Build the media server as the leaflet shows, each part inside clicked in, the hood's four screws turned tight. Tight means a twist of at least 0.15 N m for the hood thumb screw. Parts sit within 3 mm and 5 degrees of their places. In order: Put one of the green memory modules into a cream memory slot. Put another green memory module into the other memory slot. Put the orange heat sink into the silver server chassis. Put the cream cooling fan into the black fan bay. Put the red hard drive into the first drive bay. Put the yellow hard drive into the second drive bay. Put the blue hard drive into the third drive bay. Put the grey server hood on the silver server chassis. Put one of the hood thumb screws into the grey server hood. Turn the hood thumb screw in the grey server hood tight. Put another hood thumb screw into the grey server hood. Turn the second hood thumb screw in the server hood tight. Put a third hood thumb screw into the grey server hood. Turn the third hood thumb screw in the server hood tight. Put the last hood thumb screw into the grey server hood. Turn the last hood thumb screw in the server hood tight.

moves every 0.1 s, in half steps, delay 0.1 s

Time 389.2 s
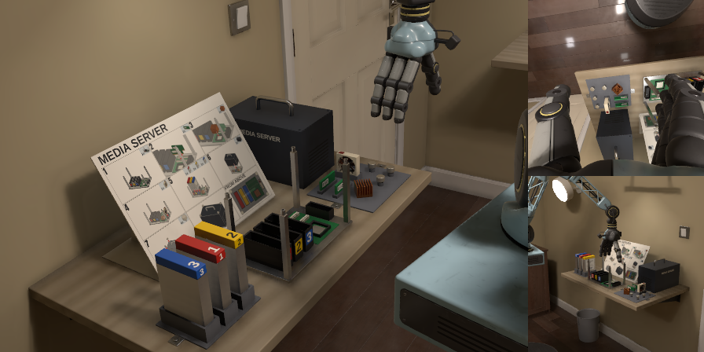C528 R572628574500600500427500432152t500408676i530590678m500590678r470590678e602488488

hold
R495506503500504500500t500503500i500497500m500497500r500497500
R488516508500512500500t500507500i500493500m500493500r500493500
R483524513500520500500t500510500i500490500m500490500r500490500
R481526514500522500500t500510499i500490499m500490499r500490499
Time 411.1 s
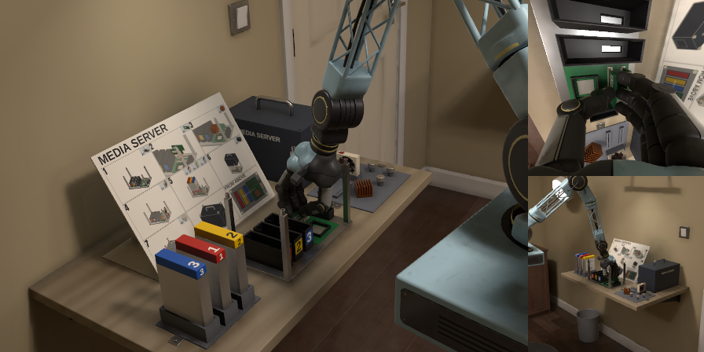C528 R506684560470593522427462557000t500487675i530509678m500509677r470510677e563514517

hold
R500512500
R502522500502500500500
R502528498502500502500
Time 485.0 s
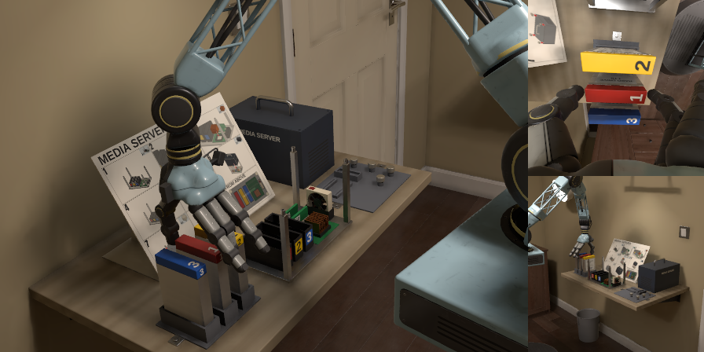C528 R456660492502600499580498440112t500432676i530625657m500567679r470622660e536509497

hold
Rt500502500m500496500
Rt500503500m500496500
Rt500503500m500496500
Rt500504500m500496500
Rm500501500
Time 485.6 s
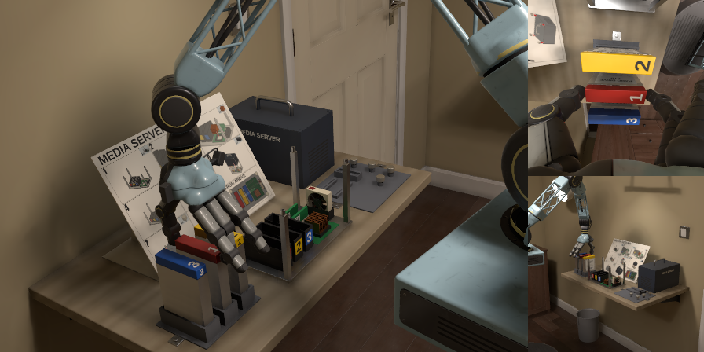C528 R456660492502600499580498440101t500436676i530625657m500561678r470622660e536509497

Rt500504500
Rt500506501i500499501m500489500
Rt500523499i500494505m500461495r500499500
Rt500540494i500493506m500439484r500496503
Rt500546491i500492506m500433478r500493505
Rt500548490i500492506m500432477r500494504
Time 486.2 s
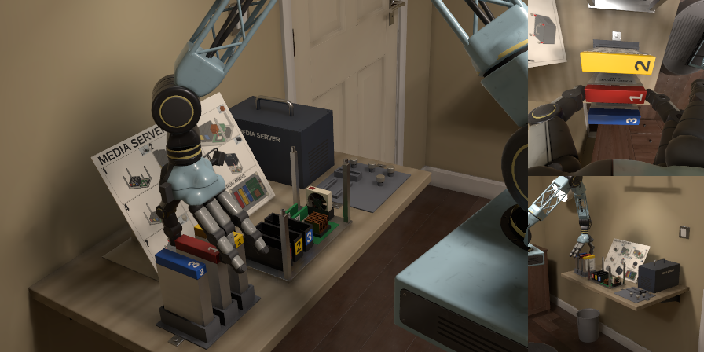C528 R456660492502600499580498440095t500439676i530621660m500558678r470617663e536509497

Ri500492506r500496503
Ri500492505
Ri500492505r500501499
Ri500492505
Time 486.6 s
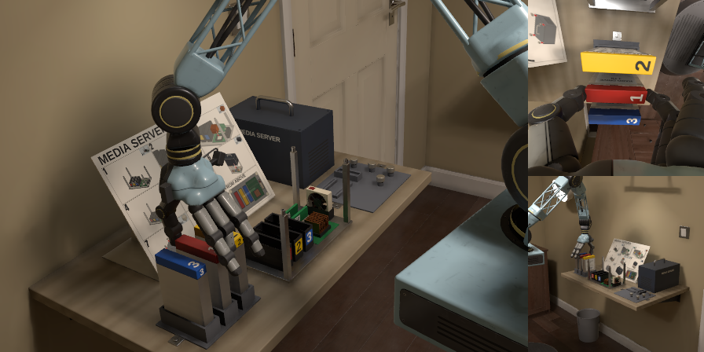C528 R456660492502600499580498440094t500440676i530611667m500558678r470608671e536509497

Ri500492505
R500488500i500492505
R500470500i500491504
R500450500
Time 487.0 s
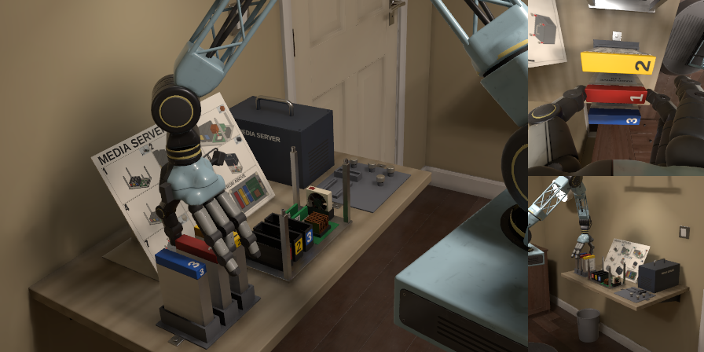C528 R456659492502600499580498440094t500440676i530602673m500558678r470603673e536508497

R500434498
R500422500
R500410500
R500400502
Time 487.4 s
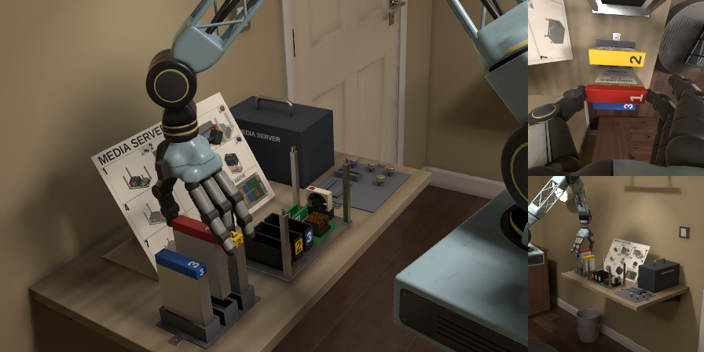C528 R456647492502600499580498440094t500440676i530595676m500558678r470603673e543502494

R500396502
R508400510
R523408527
R541432548
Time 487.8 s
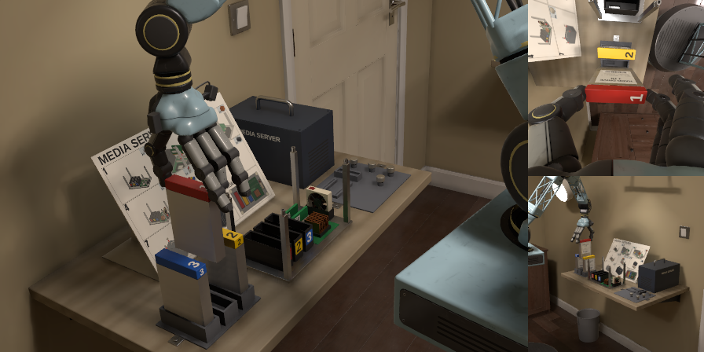C528 R457625493502600499580498440094t500440676i530595675m500558678r470603673e553494487

R555462565
R561486577
R565496580
R565504578
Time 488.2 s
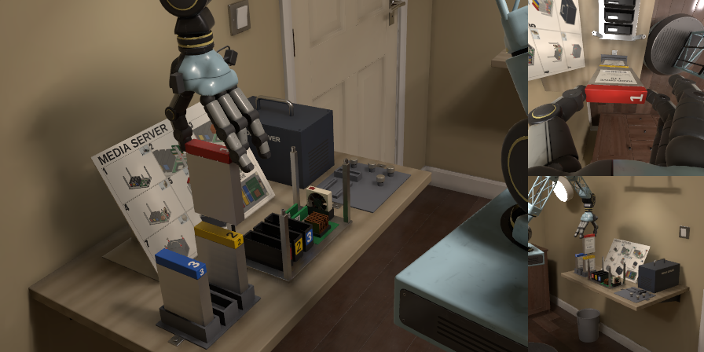C528 R468616505501600499580498440094t500440676i530595675m500558678r470603673e565489485

R565512578
R558528572
R550550560
R534570540
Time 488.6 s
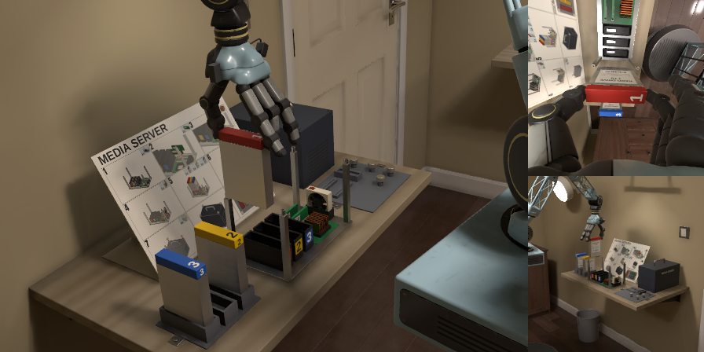C528 R481620522502600499580498440094t500440676i530595675m500558678r470603673e573490489

R517586518
R503580503
R499560496
R499536496
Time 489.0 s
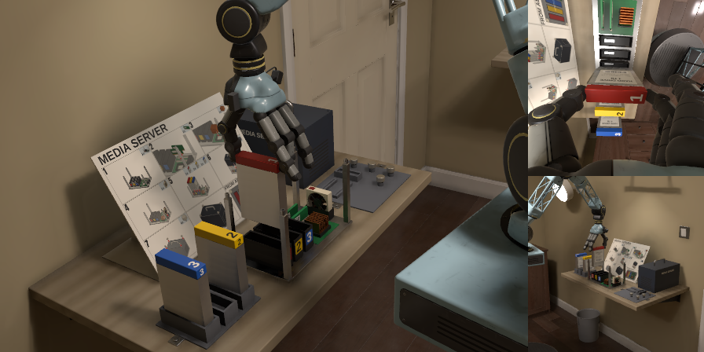C528 R486637528502600498580498441094t500440676i530595675m500558678r470603673e570496499

R498522498
R500512500
R500502500
hold
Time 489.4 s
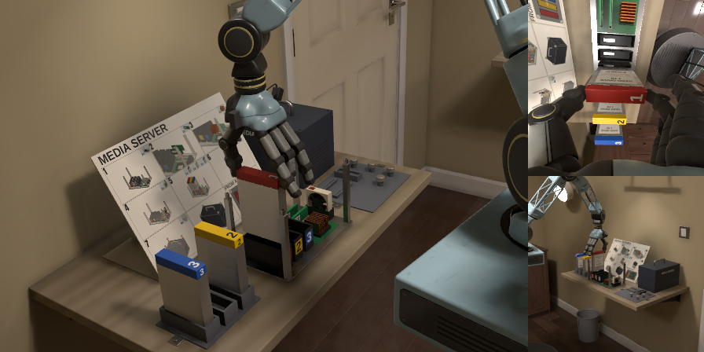C528 R486644527502600499580498440094t500440676i530595675m500558678r470603673e568499502

hold
hold
R500504500
R500512500500498500500
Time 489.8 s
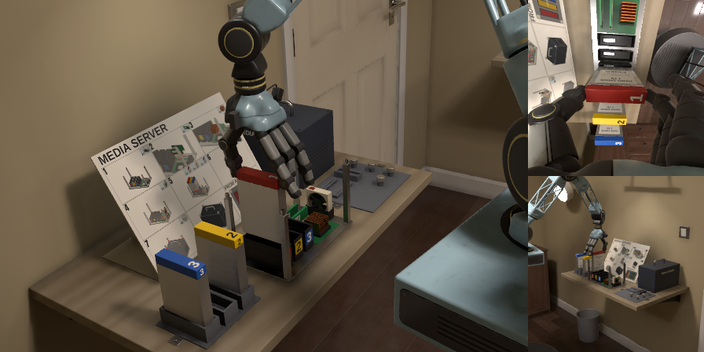C528 R486644527502600499580498440094t500440676i530595675m500558678r470603673e568499502

R500516500
R500512500
R500510498
R500508500502500500500
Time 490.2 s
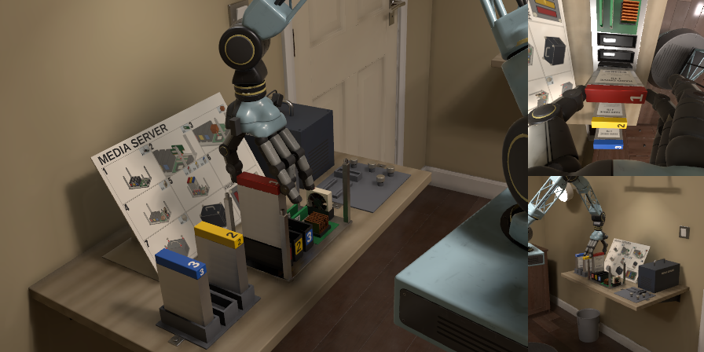C528 R486647528502600499581498441094t500440676i530595675m500558678r470603673e566501503

R500504500
hold
R500496500500500500500
hold
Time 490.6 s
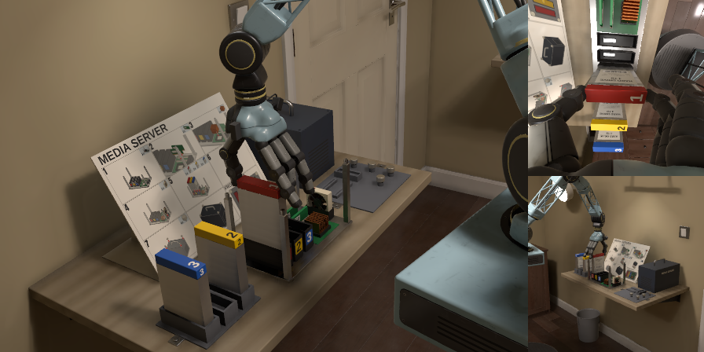C528 R486649527502600500581498441094t500440676i530595675m500558678r470603673e565501504

R500500500
R500516500
R500534500
R500540500
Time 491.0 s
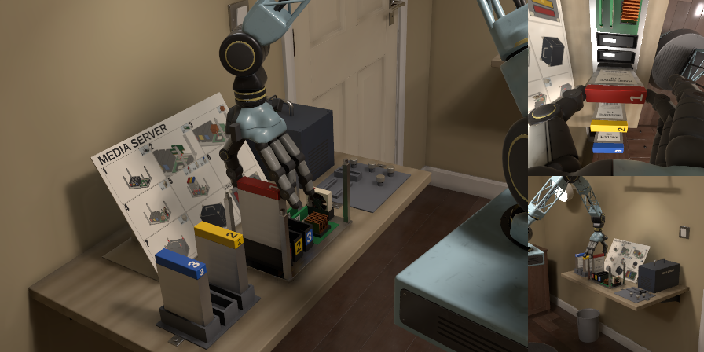C528 R486651528502600500581498441094t500440676i530595675m500558678r470603673e565502505

R500534498
R500526498
R500520498e485508503
R502522498
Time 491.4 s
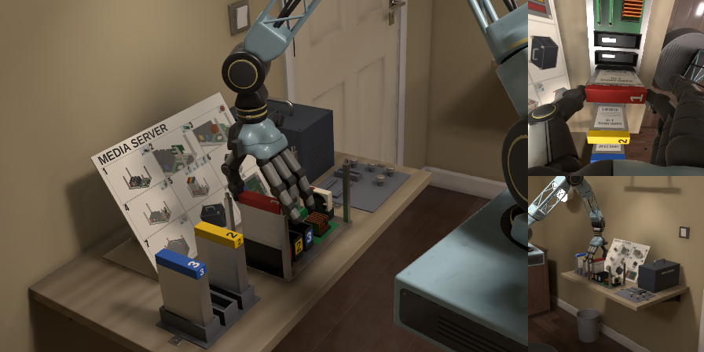C528 R486658528502600500581498441094t500441676i530595675m500558678r470603673e561506508

R502528500
R500528498
hold
hold
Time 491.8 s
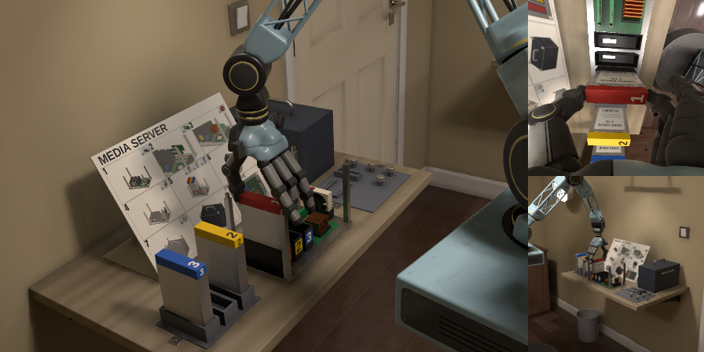C528 R486659528502600500581499441094t500441676i530595675m500559677r470603673e560506508

R501516496
R501506496
R501498496
R501490496
R498490498
